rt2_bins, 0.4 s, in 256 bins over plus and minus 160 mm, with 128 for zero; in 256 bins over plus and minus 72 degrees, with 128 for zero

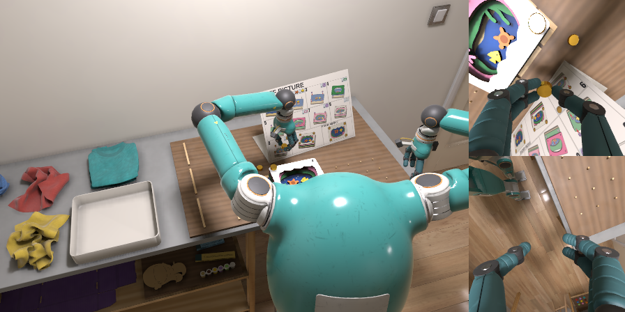R 295 -316 187, -1 1 -100, 99 -13 -1, 49, tips 0 -34 145, 12 32 146, -12 32 146. L 488 104 139, 9 -4 -100, 63 77 2, 16, tips 0 15 145, 12 -17 147, -12 -18 147. Base. Camera -611 252 1174, 71 3 -71, 1 -100 -4

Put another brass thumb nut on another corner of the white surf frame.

0 128 128 128 128 128 128 156 128 128 128 128 128 128 128 128 128 107 60 132 127 127 170 252 128 128 128 128 128 128 128 128 128 128 128 128
